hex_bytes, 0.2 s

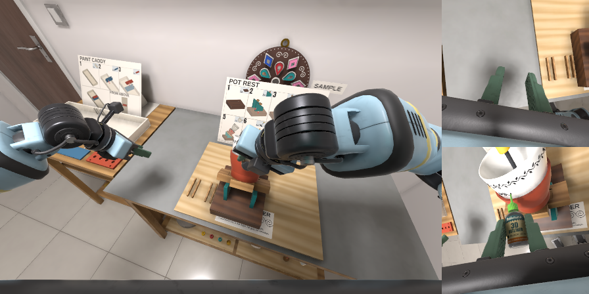R 69 323 256, -18 87 45, 89 34 -30, 29. L -249 390 348, 32 85 43, 81 -1 -59, 34. Base. Head 0 47. Camera 1345, 0 73 68, 100 0 0

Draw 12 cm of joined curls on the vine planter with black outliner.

80F7EE803800800800C31800800800800800800B1A800800800800800
